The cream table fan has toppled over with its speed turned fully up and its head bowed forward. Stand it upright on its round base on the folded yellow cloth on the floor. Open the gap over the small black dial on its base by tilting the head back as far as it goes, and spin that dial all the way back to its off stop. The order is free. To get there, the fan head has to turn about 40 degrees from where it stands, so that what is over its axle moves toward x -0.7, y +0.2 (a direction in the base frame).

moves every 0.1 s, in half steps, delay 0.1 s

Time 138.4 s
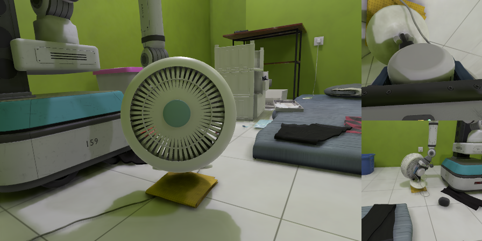C510 R501536401536585461593464506087e470393428

hold
hold
hold
hold
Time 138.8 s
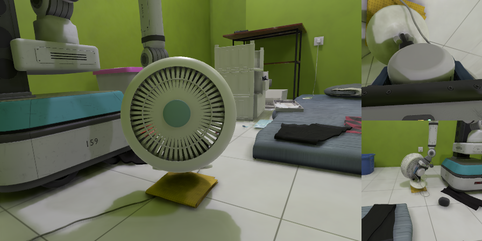C510 R501536401536585461593464506087e470393428

hold
hold
hold
hold
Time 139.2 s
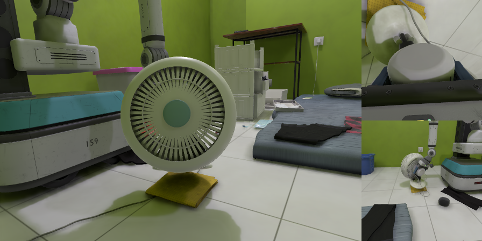C510 R501536401536585461593464506087e470393428

hold
hold
hold
R496500491497498497500
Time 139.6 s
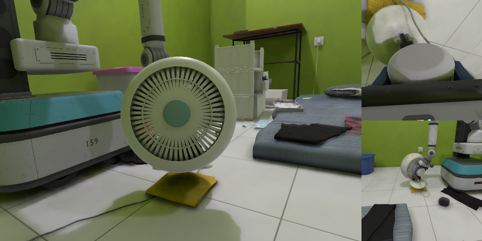C510 R501536401536585461593464506087e470393428

R494504483498498496500
R493508484
R497506493
R497508499
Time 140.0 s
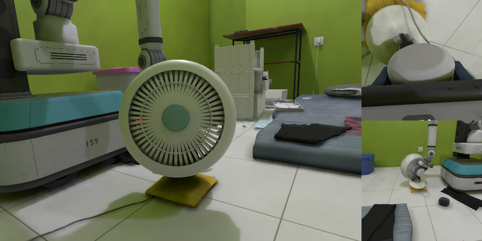C510 R501538399537585463592462506087e469395424

R500510500493500499500
R498516501
R499520503
R499524503
